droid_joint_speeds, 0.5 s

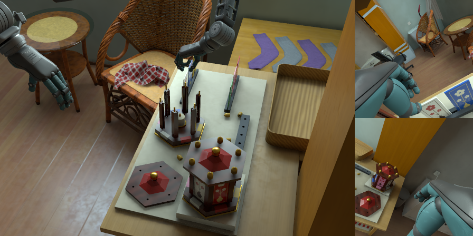R joints 26 68 -10 116 78 -77 1, 501 -345 487, 1 -1 -100, 87 50 0, 96, tips 15 -12 123, 21 106 124, 4 106 125, -13 107 122. L joints 58 68 -100 109 113 -64 -111, 271 253 181, -9 -10 -99, 70 70 -13, 17, tips 15 -31 124, 24 -63 126, 7 -63 125, -10 -40 66. Torso joints 551. Base. Camera 1364 -538 1165, -60 41 -68, 57 82 -1

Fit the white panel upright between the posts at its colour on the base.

[0.00, 0.00, 0.00, 0.00, 0.00, 0.00, 0.00, 0.00, 0.000, 0.000, 0.000, 0.000, 0.000, 0.000, 0.000, 0.000, 0.000, 0.000, 0.000, 0.000, -0.03, -0.04, -0.02, -0.05, -0.03, -0.04, -0.10, 0.82, 0.000, 0.000, 0.000, 0.000, 0.000, 0.000, 0.000, 0.000, 0.000, 0.000, 0.000, 0.000, 0.000, 0.000, 0.000, 0.000]
